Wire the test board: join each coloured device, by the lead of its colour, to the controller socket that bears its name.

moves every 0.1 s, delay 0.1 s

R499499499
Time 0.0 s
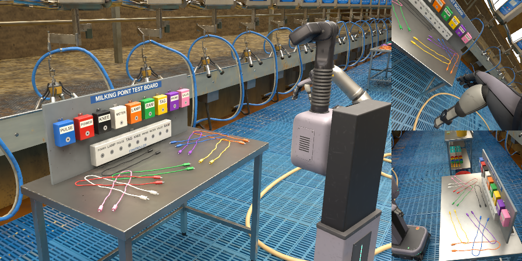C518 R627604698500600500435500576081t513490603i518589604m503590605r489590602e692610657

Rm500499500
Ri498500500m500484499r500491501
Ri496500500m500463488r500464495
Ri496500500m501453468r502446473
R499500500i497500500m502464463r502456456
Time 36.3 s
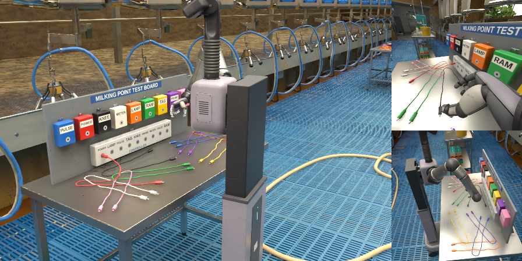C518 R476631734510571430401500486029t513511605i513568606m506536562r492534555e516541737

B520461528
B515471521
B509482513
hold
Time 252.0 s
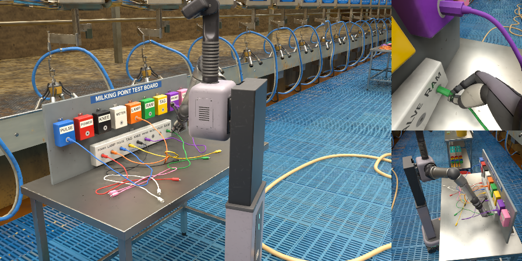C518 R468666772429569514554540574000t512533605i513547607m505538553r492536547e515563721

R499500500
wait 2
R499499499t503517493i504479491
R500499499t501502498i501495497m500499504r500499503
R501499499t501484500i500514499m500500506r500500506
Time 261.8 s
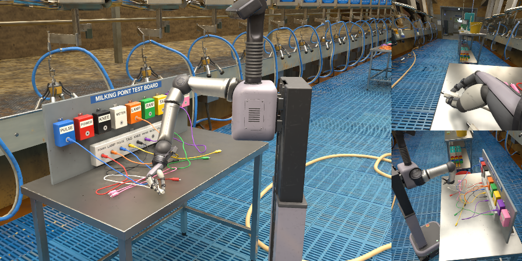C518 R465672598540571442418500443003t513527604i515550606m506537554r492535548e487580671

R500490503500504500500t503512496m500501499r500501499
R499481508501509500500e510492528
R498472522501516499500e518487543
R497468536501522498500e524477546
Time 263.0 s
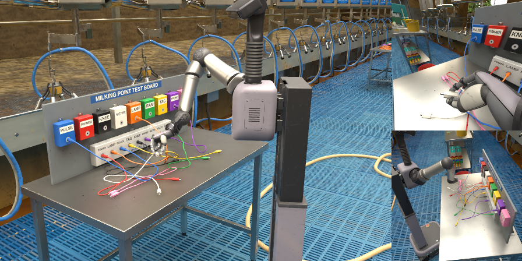C518 R459645642489571431403506522003t512528604i515549606m506538553r492536547e512551697

R493471559500531498500t508525489i504476488
R493472559500531498500
R494475560500532498500e522469485
R496479560500533498500t499525489i505477488
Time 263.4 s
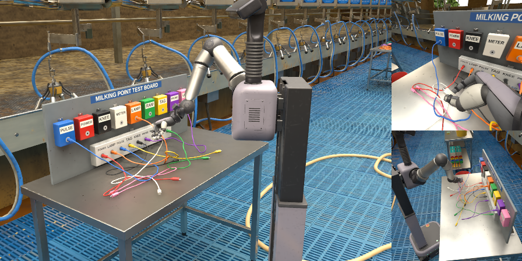C518 R456634666463571441421509560002t521528604i513548605m506538553r492536547e523540696

R499486560499534498500
R502492559499535498500t496524490i505476488
R506500558499536498500
R508506556499537498500
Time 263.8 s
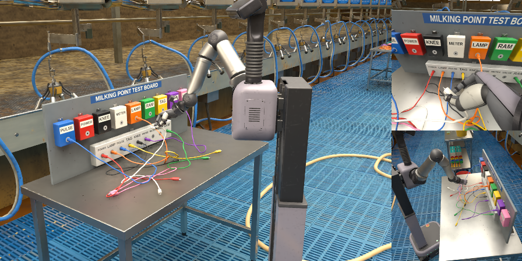C518 R457632688443572460454513588002t520528604i513548605m506538553r492536547e526533690

R510511554499537498500
R511512553498536499500t496524490
R512513553498536499500
R512514553498536499500
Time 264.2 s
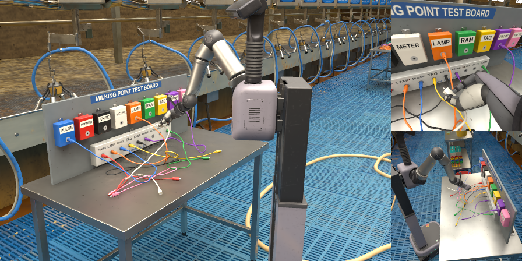C518 R460636706433572483492516598002t519528604i513548605m506538553r492536547e519534686

R512514553498536499500t495524490i505475487
R511515552498536500500
R508520551498535501500
R505528550498533501500
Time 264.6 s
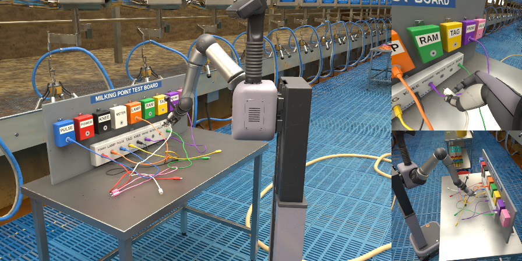C518 R464644729432572514539519590003t518528604i513548605m506538553r492536547e510540683

R497541542499525500500e462547499
R488551534499516500500e464557504
R478550527500510500500e468559501
R472540524500507500500t496524490e474555498
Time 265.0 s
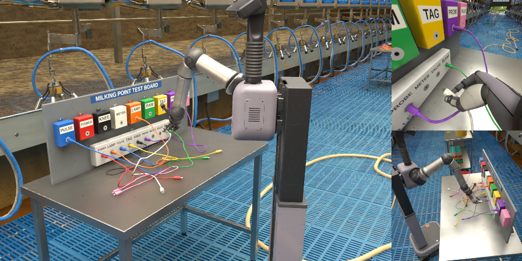C518 R460659741436572527556520580003t517528605i513548605m506538553r492536547e497558683

R472524519500506500500e483541497
R476511514500504501500e491527499
R486503508500503501500e497514502
Re499506501
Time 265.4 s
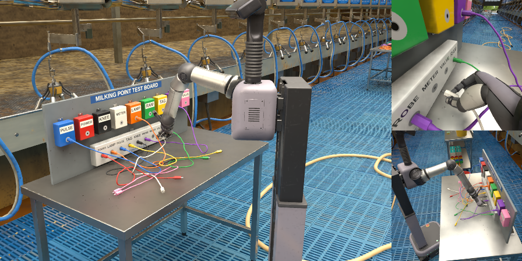C518 R451666747438572530561521577003t513527605i513548605m506538553r492536547e493570682

hold
Rt501522491i504478489
Rt500514495i503485494
Rt500511496i502487495
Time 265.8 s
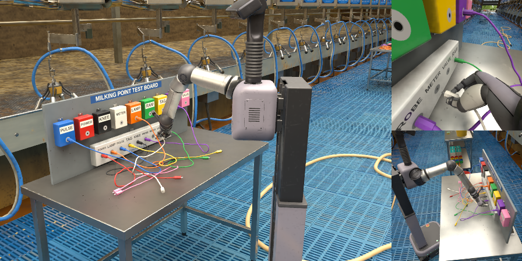C518 R451666747438572531561521576003t512527605i514548605m506538553r492536547e493570682

Ri501488495
R498498503499500498500t501513496
R496498507498500497500
R494498508497500497500
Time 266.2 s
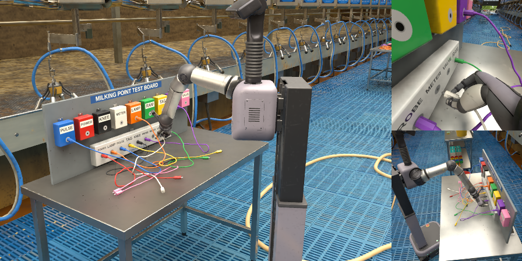C518 R450666748439573530562521576004t512526605i513548605m506538553r492536547e493571684

R495499506498500498500e503504508
R495498503t501514496
R496499501
R496498501i502489496
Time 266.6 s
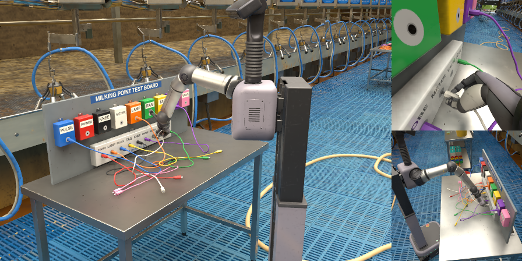C518 R448666750440575528562521575004t512526605i513548605m506538553r492536547e494571686

R496499501t502515495i502487495
R497499501t503518495i503484494
R497499501t504520493i504482492
Rt504522492i504479491
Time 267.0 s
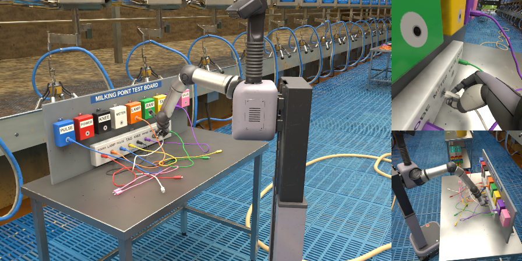C518 R448665750441575528562521575004t511527605i513549605m506538553r492536547e495572687

Rt505524490i505477489
Rt505526489i505476488
hold
hold
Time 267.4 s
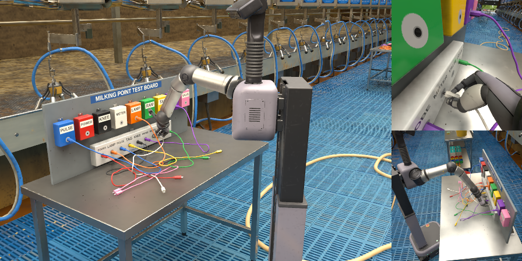C518 R448665750441575528562521575003t511527604i513548605m506538553r492536547e495572687

R496500501t506527488i505474486
R493500502t507528487i506473485
R491499502i506472485
R490498502t507528487
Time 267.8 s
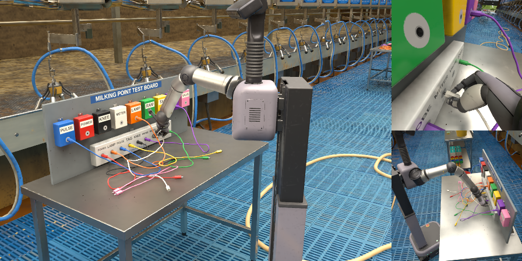C518 R447665751441575528563521575003t511528604i513549605m506538553r492536547e495573687

R489498503
R489499503
hold
Rt506528487
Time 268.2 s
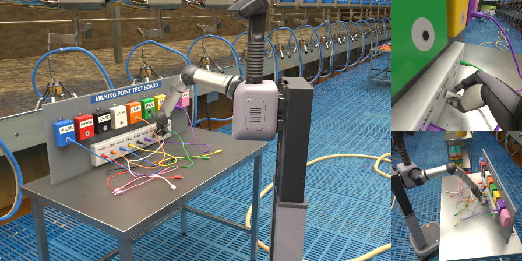C518 R447665751441576529563521575002t509529604i513549606m506538553r492536547e495573688

R494501501
R497501500
R498501499
hold
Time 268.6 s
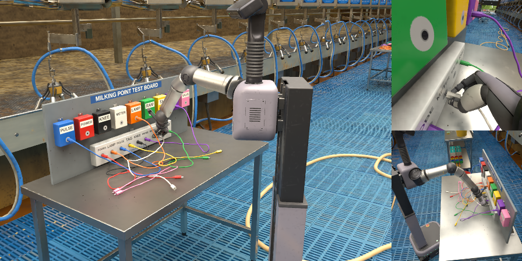C518 R447665751441575529563521575002t508529604i513549606m506538553r492536547e495573688

hold
hold
R495500498
R494501498
R492500499
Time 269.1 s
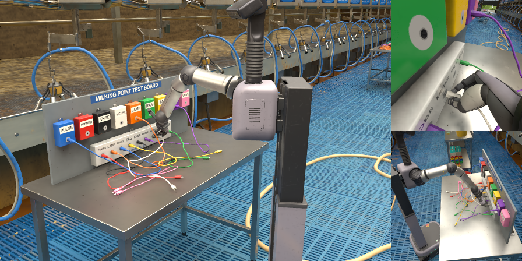C518 R447665751441575529563521575002t509529604i513549606m506538553r492536547e495573688

R490499500
R489499501
R488500501
hold
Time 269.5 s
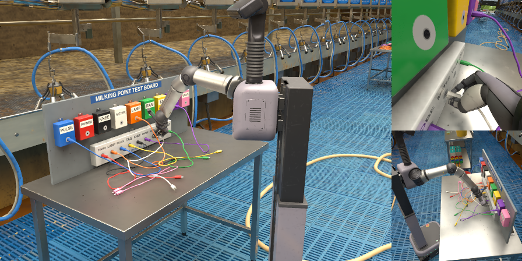C518 R447665751441575529563520575001t507530603i513550606m506538553r492536547e495574689

R490500501
R493500499
R496500498
R496501497
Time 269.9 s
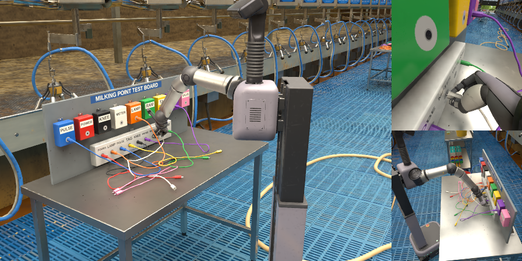C518 R447665751441575529563521575001t506530603i513550606m506538553r492536547e495573688

hold
R495500498
hold
R495500498
Rt506521492i504477490
R496500497t502507498i501492497
R497500496t500499500i500501500
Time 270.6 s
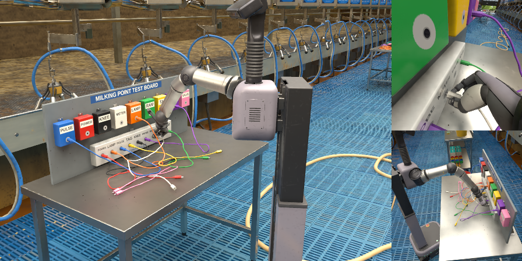C518 R447665751441575529563521575002t507530603i514551606m506538553r492536547e495573688

R498500496t500498500i499501500
R501500496t500496500i500502500
R507500495500498500500t500495500i500502499
R512500493500496500500t503496501i500502499m500499504r500499504
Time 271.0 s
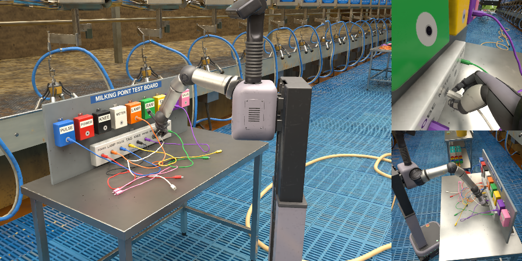C518 R447666750440575528562521576007t507526603i513554606m506538553r492536547e494572687

R515500492501495500500t504498501r500498505
R515500493500495500500t504499501i500501500m500499507r500498506e493495484
R511499495r500499505
Rt502500500i500499500m500500504
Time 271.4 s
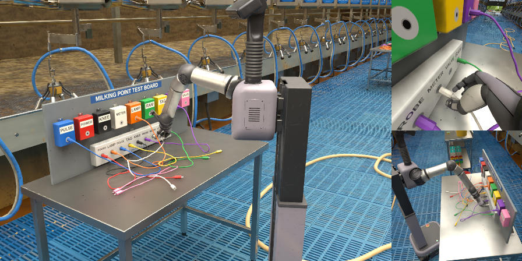C518 R451666748439575525557521579010t511524604i513556605m506536559r492534553e492570682

R502499499
Rm500500502r500500501
hold
Rt500504500i500495500
R501499498
